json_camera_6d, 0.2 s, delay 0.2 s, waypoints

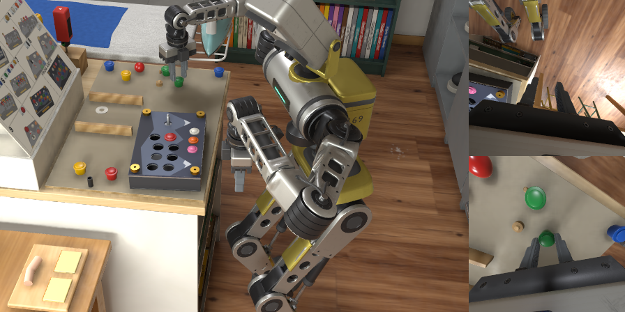R -182 -262 2090, -4 76 65, 82 -35 46, 30. L 12 60 1556, -4 76 65, 2 65 -76, 34. Base. Camera 2071, 4 -76 -65
{"right": {"position": [-0.182, -0.262, 2.090], "rotation": [-0.575, -0.545, 0.610, 0.817, -0.351, 0.457], "gripper": 0.030}, "left": {"position": [0.012, 0.060, 1.556], "rotation": [0.999, 0.016, 0.039, 0.019, 0.650, -0.759], "gripper": 0.034}, "base": [0.000, 0.000, 0.000]}

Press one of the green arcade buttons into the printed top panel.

{"right": {"position": [-0.182, -0.260, 2.091], "rotation": [-0.574, -0.550, 0.607, 0.818, -0.347, 0.458], "gripper": 0.011}, "left": {"position": [0.011, 0.060, 1.556], "rotation": [0.999, 0.011, 0.044, 0.026, 0.651, -0.759], "gripper": 0.034}, "base": [0.000, 0.000, 0.000]}
